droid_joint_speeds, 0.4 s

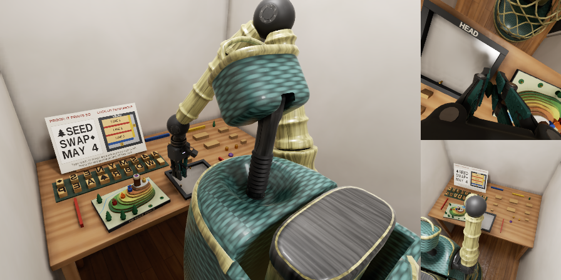R joints 158 5 25 131 -27 -34 34, 516 -67 100, 0 -1 -100, -19 98 -1, 15. Torso joints 517. Base. Camera -219 348 740, 69 -54 -49, -59 -80 5

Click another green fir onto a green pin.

[-0.12, -0.27, 0.48, -0.09, 0.01, 0.01, -0.10, 1.00, -0.001, 0.000, 0.000, 0.000]
